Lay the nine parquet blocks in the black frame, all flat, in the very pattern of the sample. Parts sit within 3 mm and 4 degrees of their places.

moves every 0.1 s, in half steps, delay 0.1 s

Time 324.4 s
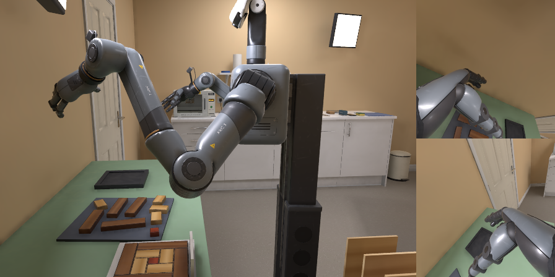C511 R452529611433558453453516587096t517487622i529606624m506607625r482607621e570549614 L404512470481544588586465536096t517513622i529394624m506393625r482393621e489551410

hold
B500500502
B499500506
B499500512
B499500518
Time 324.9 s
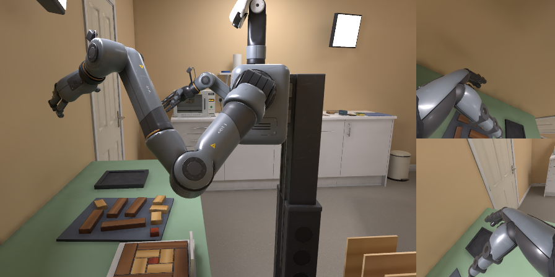C511 R451529611434558453452516586096t517487622i529606624m506607625r482607621e569549614 L404511469481544588586465537096t517513622i529394623m506393625r482393621e489551410

B498500524
R498500498 B497500529
B497500534
L502498498 B496500539
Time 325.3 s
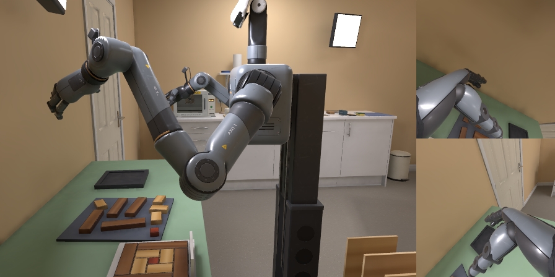C511 R445529604437558448446516583096t517487622i529606624m506607625r482607621e563549615 L408511459475544586584465542096t517513622i529394623m506393625r482393621e497551406

B496500544
L502500498 B495500549
R500498498 B495500553
L500500498 B494500558
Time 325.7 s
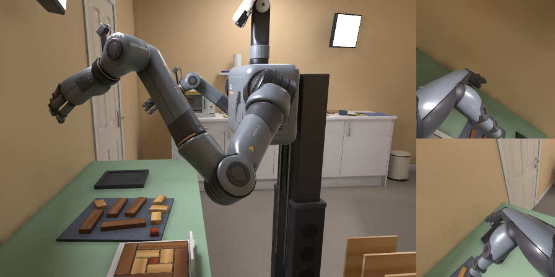C511 R435529589444558440436516575096t517487622i529606624m506607625r482607621e550549615 L417511441464544582577465553096t517513622i529394624m506393625r482393621e512551400

B494500562
R500500498 B494500566
B494500570
B493499573
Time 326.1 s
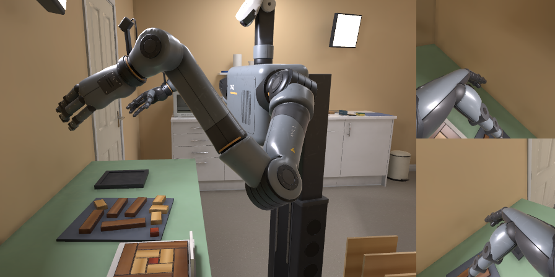C511 R424529566456558431423516562096t517487622i529606624m506607625r482607621e532549613 L434511417449544574566465566096t517513622i529394624m506393625r482393621e535551394

L502500498 B493499577
B493499579
B492499581
B492499582
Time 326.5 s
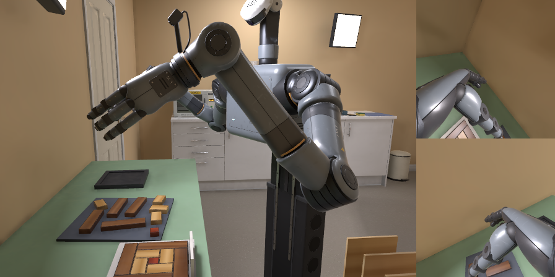C511 R417529535473558423411516543096t517487622i529606623m506607625r482607621e512549606 L460511392434544561550465579096t517513622i529394624m506393625r482393621e564551393

B492499583
B492499586
B492499587
B492499587
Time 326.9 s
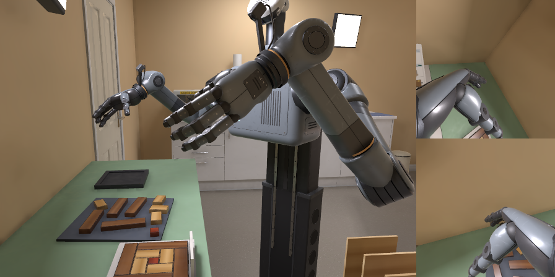C511 R417529501493558419403516520096t517487622i529606623m506607625r482607621e491549593 L495511373421544542528465589096t517513622i529394624m506393625r482393621e595551400

B492499587
B492499586
B492499585
B492499583
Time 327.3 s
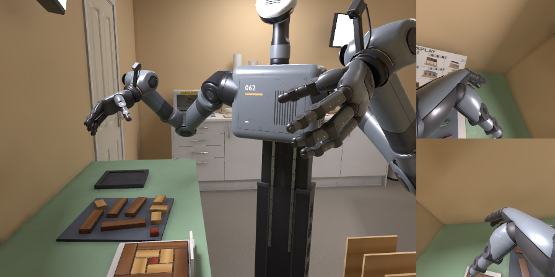C511 R427529466515558420401516494096t517487622i529606623m506607625r482607621e474549574 L535511363412544520504465594096t517513622i529394623m506393625r482393621e625551415

B492499582
B492499580
B493499577
B493499574
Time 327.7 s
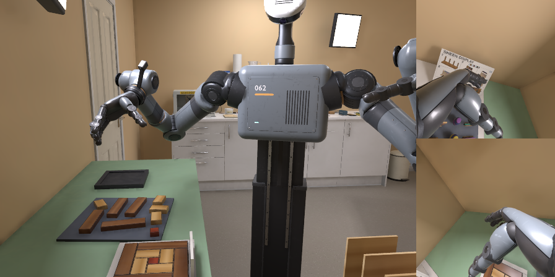C511 R445529436534558426406516469096t517487622i529606623m506607625r482607621e463549553 L575511364410544498480465592096t517513622i529394623m506393625r482393621e649551437

B494499572
B494499569
B494499566
B494499562
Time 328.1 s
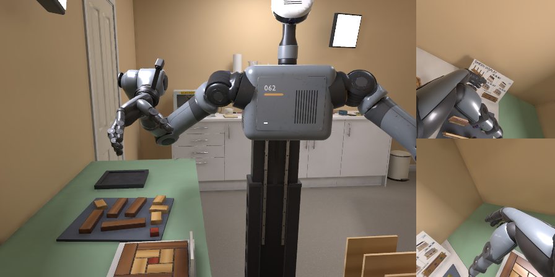C511 R466529414549558435415516450096t517487622i529606624m506607625r482607621e458549532 L608511372413544478461465585096t517513622i529394623m506393625r482393621e665551459

B495499557
L498498500 B495499552
R498500500 B496499547
B496499542
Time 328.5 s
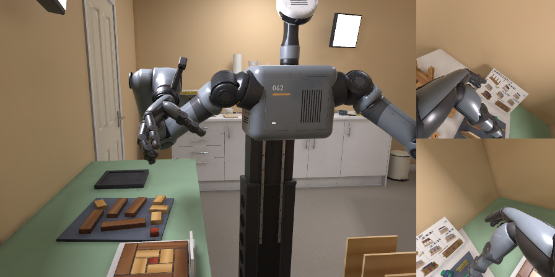C511 R486529401560558445426516435096t517487622i529606623m506607625r482607621e457549515 L634511385418544463446465577096t517513622i529394623m506393625r482393621e674551480

R498500500 L498500500 B497499538
R498500502 B497499534
L498500500 B498499529
B498499523
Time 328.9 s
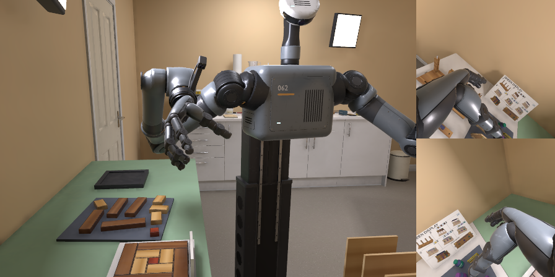C511 R500529393566558453434516427096t517487622i529606623m506607625r482607621e459549504 L649511395423544453438465570096t517513622i529394623m506393625r482393621e677551495

B498499516
R498500500 L498500498 B499500511
B500500506
B500500499
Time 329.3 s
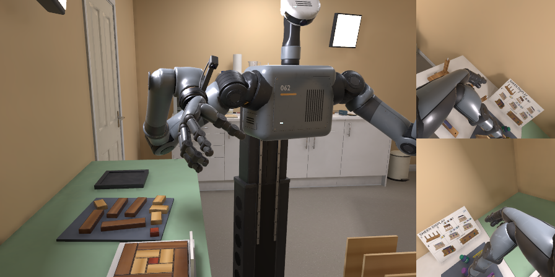C511 R507529391569558456438516423096t517487622i529606623m506607625r482607621e460549499 L656511400426544449434465566096t517513622i529394623m506393625r482393621e679551502

B497500491
B495500480
R497498506 L495498503 B492500469
R495498505 B489500458
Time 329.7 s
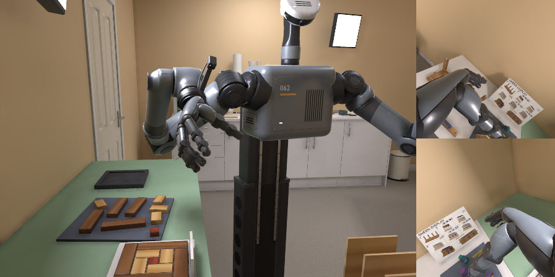C511 R504529393568558455436516425096t517487622i529606623m506607625r482607621e459549502 L653512399425544451435465567096t517513622i529394623m506393625r482393621e678551500

R495500503 B487500450
R496500501 L496498501 B485500442
B483501434
R500498502 L500500500 B481501427
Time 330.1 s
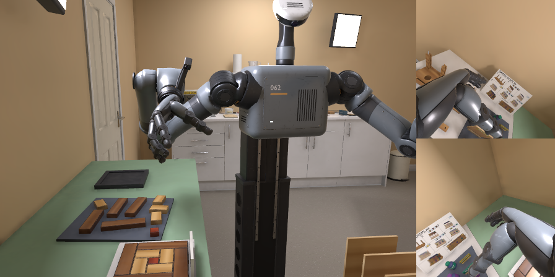C511 R485529408561558446427516434096t517487622i529606623m506607625r482607621e456549522 L634511394419544461445465576096t517513622i529394623m506393625r482393621e672551491

B480501422
B479502419
R500500502 L500498502 B478502414
R500500502 B477502414
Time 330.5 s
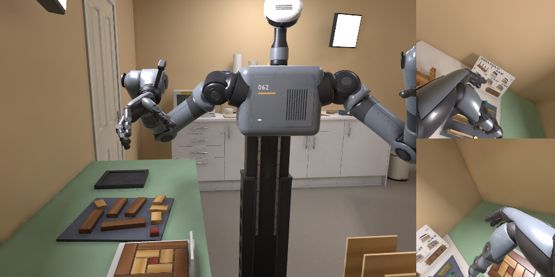C511 R460529436548558435414516451096t517487622i529606623m506607625r482607621e456549554 L602511391413544479462465586096t517513622i529394623m506393625r482393621e660551477

L500500500 B477502414
B477502414
B478502417
B479502421
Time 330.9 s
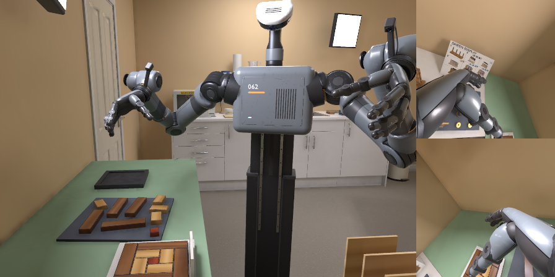C511 R439529475531558425405516473096t517487622i529606624m506607625r482607621e465549590 L566511396410544501484465592096t517513622i529394623m506393625r482393621e644551465

B480502425
B481502431
B483502439
R502500498 L504500499 B485501447
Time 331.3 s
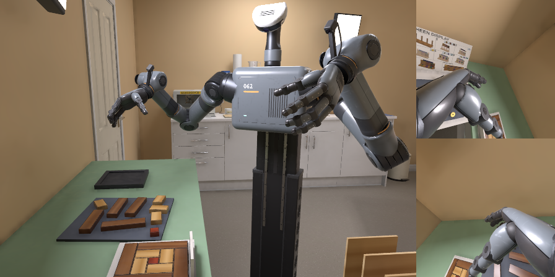C511 R430529513513558420401516495096t517487622i529606623m506607625r482607621e480549619 L535511408413544521505465594096t517513622i529394623m506393625r482393621e627551458

B488501456
B490501465
R501500494 B492501474
B495501484
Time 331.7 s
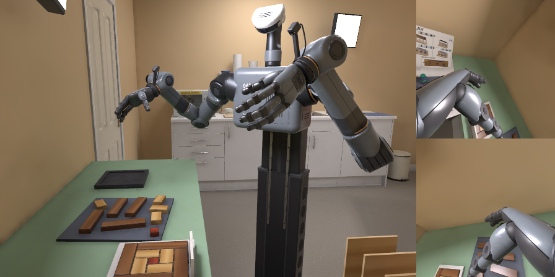C511 R428529537502558418402516509096t517487622i529606623m506607625r482607621e492549636 L518511418416544533518465592096t517513622i529394623m506393625r482393621e615551455

R501498496 L504500499 B498501494
hold
hold
hold
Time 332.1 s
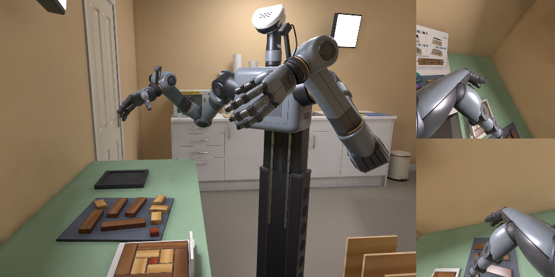C511 R428529542499558418402516512096t517487622i529606623m506607625r482607621e495549639 L515511421417544536521465591096t517513622i529394623m506393625r482393621e613551455

hold
hold
hold
Rm500495500r500499500
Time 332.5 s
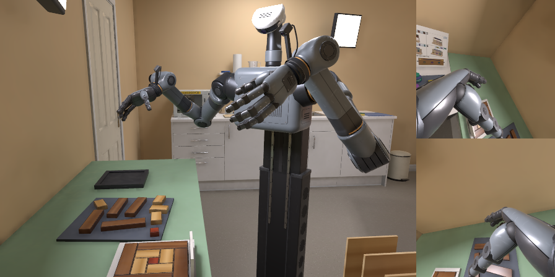C511 R428529542500558418402516512096t517487622i529606623m506607625r482607621e495549639 L515511421417544536521465591096t517513622i529394623m506393625r482393621e613551455

Rm500471496r502482501
Rm500447478r504452490
Ri500499500m500447461r505438462
Rm500468456r503456450
